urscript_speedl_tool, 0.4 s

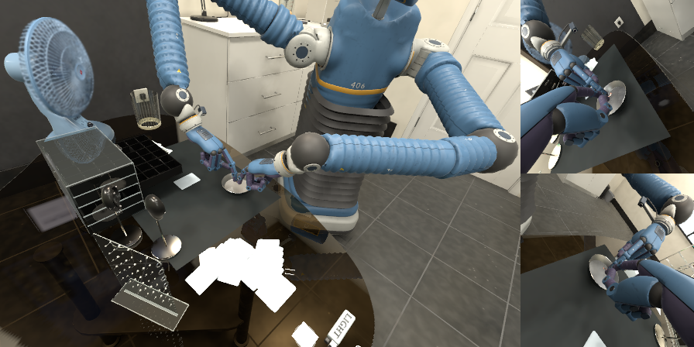R -105 483 618, 4 100 -6, 87 -6 -50, 0, tips 35 90 107, 30 117 141, 6 31 68, -9 29 62. L 40 485 531, -10 99 2, 85 9 -51, 0, tips 35 -90 107, 29 -117 142, 6 -31 68, -9 -29 62. Camera 1066, 6 61 79, 100 -9 0

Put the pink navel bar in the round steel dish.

speedl(in_tool([0.001, -0.001, 0.034, 0.00, 0.00, 0.00]), a=5) # right
rq_move(255) # right
set_thumb([0.000, 0.000, 0.000]) # right
set_index([0.000, 0.000, 0.000]) # right
set_middle([0.000, 0.000, 0.000]) # right
set_ring([0.000, 0.000, 0.000]) # right
speedl(in_tool([0.001, 0.004, 0.034, 0.00, 0.00, 0.00]), a=5) # left
rq_move(255) # left
set_thumb([0.000, 0.000, 0.000]) # left
set_index([0.000, 0.000, 0.000]) # left
set_middle([0.000, 0.000, 0.000]) # left
set_ring([0.000, 0.000, 0.000]) # left
